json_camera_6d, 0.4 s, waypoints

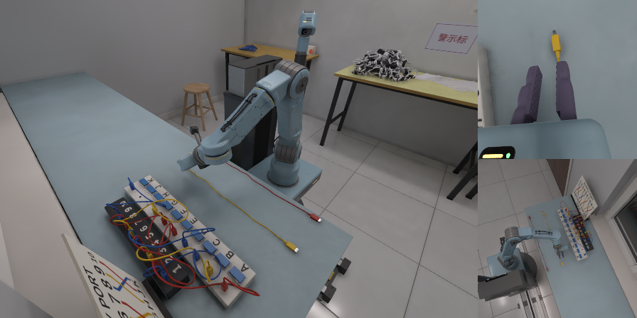R -177 3 807, -57 17 80, 70 -41 59, 19. Base. Camera 555, 2 -80 -60
{"arm": {"position": [-0.177, 0.003, 0.807], "rotation": [-0.429, -0.896, -0.119, 0.697, -0.412, 0.586], "gripper": 0.019}, "base": [0.000, 0.000, 0.000]}

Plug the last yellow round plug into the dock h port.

{"arm": {"position": [-0.183, 0.016, 0.829], "rotation": [-0.436, -0.890, -0.136, 0.693, -0.429, 0.579], "gripper": 0.019}, "base": [0.000, 0.000, 0.000]}
